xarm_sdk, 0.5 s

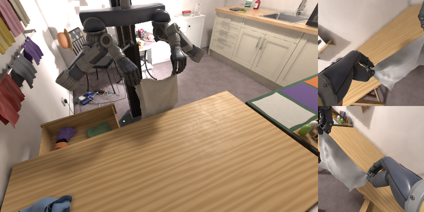R 414 -88 1014, 15 14 -98, 94 29 19, 0, tips 16 44 122, 21 56 125, 4 54 124, -13 51 122, -28 53 109. L 410 148 1014, 18 -11 -98, -98 11 -19, 0, tips 14 -43 123, 21 -55 125, 4 -54 124, -13 -50 122, -28 -52 110. Base. Camera 1084 -234 1449, -69 28 -67, 40 92 -3
right.set_servo_cartesian([414.2, -87.5, 1014.0, 169.1, -4.9, 108.2])
right.set_gripper_position(0)
right.move_thumb(15.7, 43.5, 122.4)
right.move_index(21.3, 56.0, 124.8)
right.move_middle(4.0, 54.4, 124.5)
right.move_ring(-12.9, 50.8, 121.9)
right.move_little(-28.0, 53.4, 109.3)
left.set_servo_cartesian([409.5, 148.0, 1014.4, -169.0, -5.1, -97.5])
left.set_gripper_position(0)
left.move_thumb(14.3, -42.6, 122.7)
left.move_index(21.4, -54.9, 125.3)
left.move_middle(4.0, -53.5, 124.1)
left.move_ring(-12.8, -49.7, 121.8)
left.move_little(-27.9, -51.6, 109.6)
base.move(0.0, 0.0, 0.0)

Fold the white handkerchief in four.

right.set_servo_cartesian([419.6, -87.3, 930.0, 170.1, -4.9, 108.1])
right.set_gripper_position(2)
right.move_thumb(16.0, 48.8, 120.6)
right.move_index(20.4, 51.3, 123.5)
right.move_middle(4.1, 54.0, 123.9)
right.move_ring(-12.9, 51.2, 121.9)
right.move_little(-27.9, 53.4, 109.3)
left.set_servo_cartesian([415.0, 148.0, 929.5, -169.9, -5.2, -97.5])
left.move_thumb(16.5, -48.4, 120.6)
left.move_index(20.3, -49.6, 123.0)
left.move_middle(4.1, -52.7, 123.9)
base.move(0.1, 0.0, 0.0)
